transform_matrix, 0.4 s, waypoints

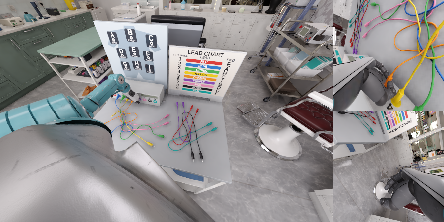R 429 -339 178, 24 -34 -91, 82 57 0, 24, tips 15 27 124, 21 66 125, 4 66 125. L 368 627 33, 17 53 -83, -43 80 43, 1, tips 20 -35 105, 20 -58 107, 7 -45 63. Base. Head 43 50. Camera 109 52 602, 47 44 -76, 68 -73 0
right matrix: -0.517 0.821 0.242 0.429 0.746 0.571 -0.344 -0.339 -0.421 0.003 -0.907 0.178; gripper: 0.024; thumb: 0.015 0.027 0.124; index: 0.021 0.066 0.125; middle: 0.004 0.066 0.125
left matrix: -0.889 -0.427 0.167 0.368 -0.283 0.797 0.533 0.627 -0.361 0.427 -0.829 0.033; gripper: 0.001; thumb: 0.020 -0.035 0.105; index: 0.020 -0.058 0.107; middle: 0.007 -0.045 0.063
base: 0.000 0.000 0.000
head: 0.752 0.871

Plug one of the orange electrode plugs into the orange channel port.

right matrix: -0.517 0.821 0.241 0.430 0.745 0.571 -0.344 -0.339 -0.421 0.002 -0.907 0.179; middle: 0.004 0.067 0.125
left matrix: -0.886 -0.431 0.171 0.380 -0.283 0.795 0.537 0.638 -0.368 0.427 -0.826 0.036; gripper: 0.000; thumb: 0.021 -0.051 0.096; index: 0.022 -0.041 0.096
